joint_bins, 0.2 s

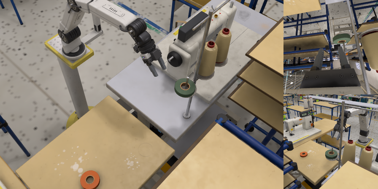R joints -1 23 63 -1 55 2, 719 12 380, 63 0 -77, 1 100 1, 39. Camera 1189 -581 1294, -39 41 -82, 72 69 0

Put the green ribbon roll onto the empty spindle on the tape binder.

128 127 129 128 128 128 145
